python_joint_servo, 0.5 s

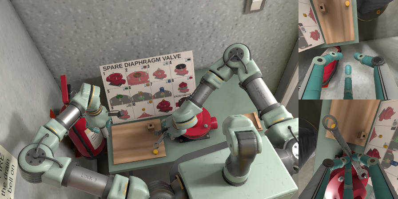R joints 103 2 -116 121 -138 78 -52, 405 69 127, 35 14 -92, 88 -40 27, 3, tips 0 -4 145, 16 10 147, -6 3 146. L joints 129 58 -128 113 -103 96 -150, 433 340 250, 0 1 -100, -98 -22 0, 34, tips 0 25 147, 22 -12 146, -21 -12 147. Torso joints 387. Camera -220 238 1307, 57 -9 -82, -29 -95 -10
right.servo_j([1.790, 0.028, -2.017, 2.106, -2.417, 1.359, -0.913])
right.gripper.move(0.003)
right.move_thumb(0.000, -0.004, 0.145)
right.move_index(0.016, 0.010, 0.147)
right.move_middle(-0.006, 0.003, 0.146)
left.servo_j([2.250, 1.016, -2.234, 1.965, -1.791, 1.667, -2.619])
left.gripper.move(0.034)
left.move_thumb(0.000, 0.025, 0.147)
left.move_index(0.022, -0.012, 0.146)
left.move_middle(-0.021, -0.012, 0.147)
torso.move(0.387)

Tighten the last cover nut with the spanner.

right.servo_j([1.776, -0.033, -1.996, 1.993, -2.380, 1.428, -0.838])
right.gripper.move(0.040)
right.move_thumb(0.000, 0.023, 0.123)
right.move_index(-0.022, -0.013, 0.113)
right.move_middle(0.030, -0.017, 0.109)
left.servo_j([2.250, 1.016, -2.235, 1.964, -1.791, 1.667, -2.620])
